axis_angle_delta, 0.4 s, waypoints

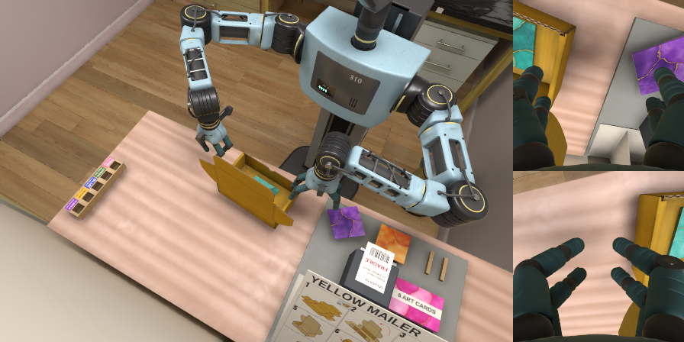R 448 -226 105, 0 0 -100, 0 100 0, 28, tips 19 -22 131, 19 22 131, -19 22 131, -19 -22 131. L 403 117 127, 6 1 -100, -40 91 -1, 112, tips 19 64 131, 19 -64 131, -19 -64 131, -19 64 131. Base. Camera 776 195 911, -38 -29 -88, -61 79 0

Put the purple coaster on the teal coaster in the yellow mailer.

right position: 0.0 0.0 0.0; rotation: -1.00 0.01 0.05 0.1; gripper: 2.8; thumb: 0.0 0.0 0.0; middle: 0.0 0.0 0.0; ring: 0.0 -0.1 0.0
left position: -3.3 11.1 -2.5; rotation: 0.01 0.04 1.00 20.9; gripper: 11.1; thumb: 0.0 0.0 0.0; index: 0.0 0.0 0.0; middle: 0.0 0.1 0.0; ring: 0.0 0.0 0.0
base: 0.0 0.0 0.0
